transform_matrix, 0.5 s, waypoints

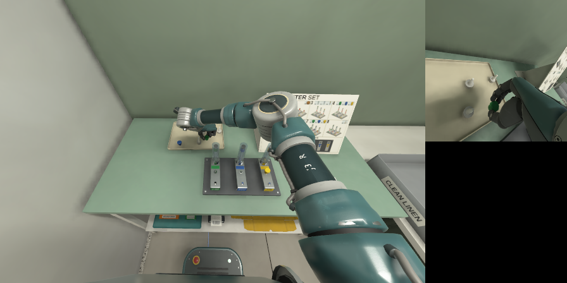R 629 42 922, 0 -1 -100, 70 -71 1, 19, tips 15 29 124, 24 62 125, 7 64 125, -10 40 60, -21 40 54. Base. Camera 132 0 1478, 64 1 -77, 2 -100 0
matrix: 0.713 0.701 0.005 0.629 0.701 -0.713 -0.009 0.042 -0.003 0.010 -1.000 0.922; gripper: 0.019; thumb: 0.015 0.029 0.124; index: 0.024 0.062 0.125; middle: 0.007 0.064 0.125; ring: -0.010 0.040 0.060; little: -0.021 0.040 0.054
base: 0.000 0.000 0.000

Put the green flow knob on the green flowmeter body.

matrix: 0.761 0.649 0.006 0.619 0.649 -0.761 -0.007 0.040 0.000 0.009 -1.000 1.046; gripper: 0.004; thumb: 0.016 0.040 0.121; index: 0.023 0.055 0.123; middle: 0.006 0.059 0.123; ring: -0.010 0.042 0.056; little: -0.021 0.040 0.053
